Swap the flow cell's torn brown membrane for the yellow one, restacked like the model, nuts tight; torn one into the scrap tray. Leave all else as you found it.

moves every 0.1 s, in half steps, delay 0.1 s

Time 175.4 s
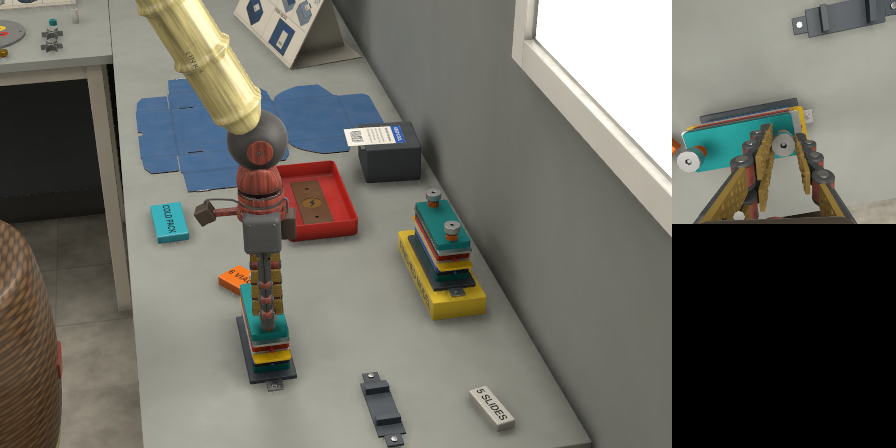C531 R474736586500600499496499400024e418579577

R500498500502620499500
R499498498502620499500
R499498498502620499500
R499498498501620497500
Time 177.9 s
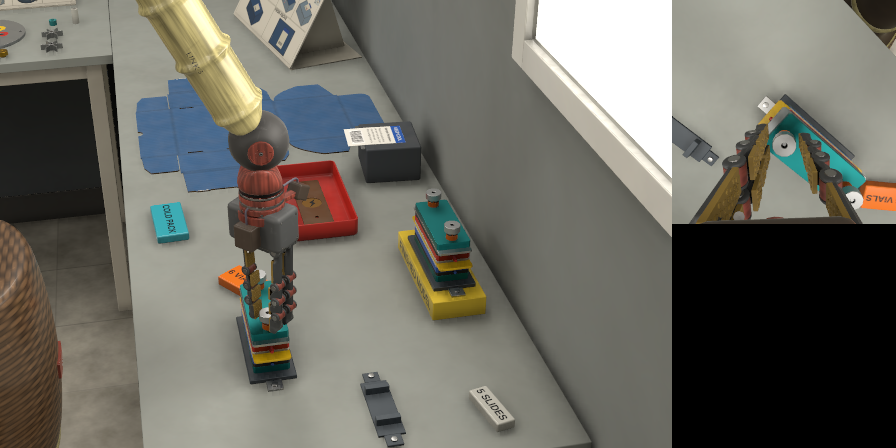C531 R475737586500600500412500547034e418579577

R499498498498380501500
R499496498498380501500
R499496498500380500500
R498496496500380500500
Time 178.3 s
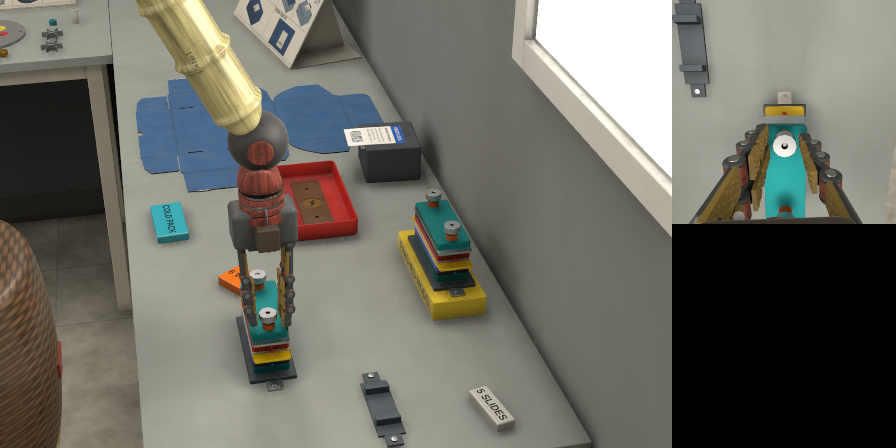C531 R475737586500600499406500466034e418579578

R498498496500380500500
R497498499500380500500
R497498499500380500500
R499496498499380498500
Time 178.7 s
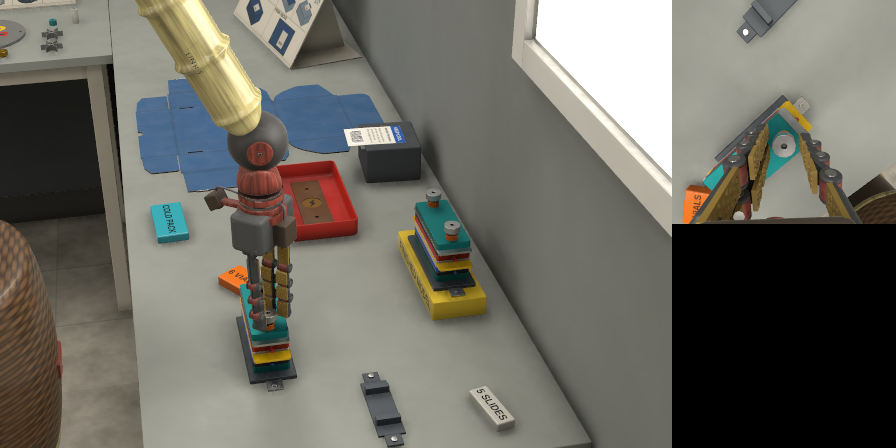C531 R475737586500600500462500407034e419579577

R499496498499380498500
R499496498498380501500
R497498499498380501500
R499498498500380500500
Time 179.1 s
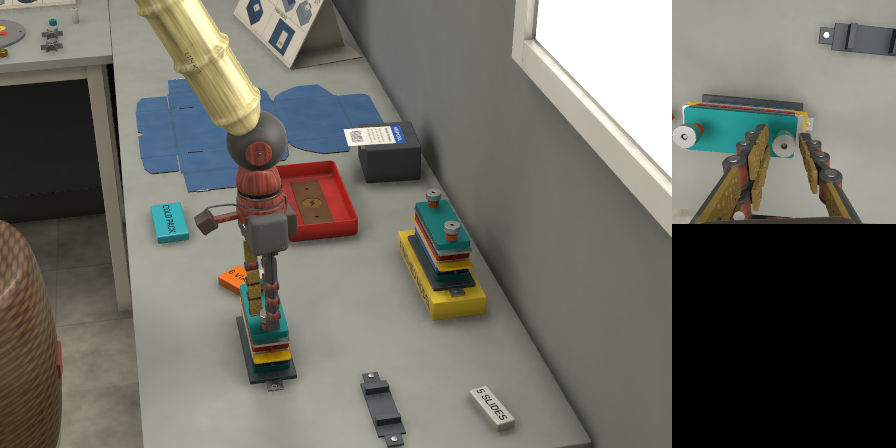C531 R475737586500600500543500410034e418578577

R497498499500380500500
R499496498499380498500
R497496499499380498500
R497496499500380500500
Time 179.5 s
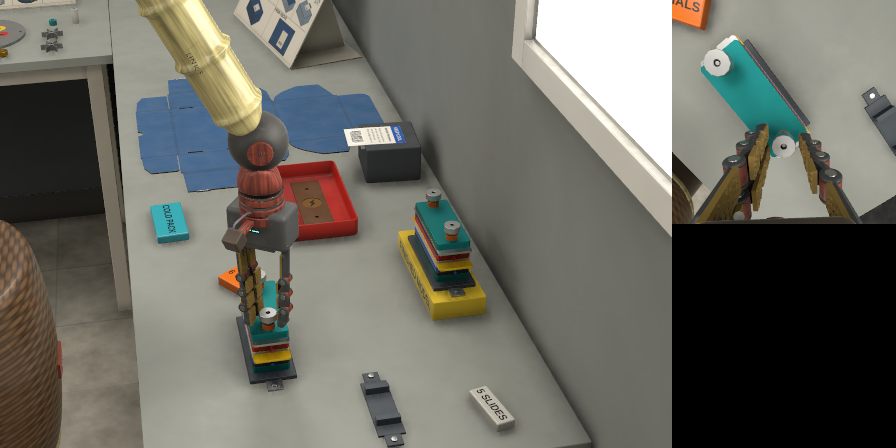C531 R475737586500600500598500482034e418578577

R498498496498382501500
R499498498498382501500
R499498498500380500500
R497496499500380500485
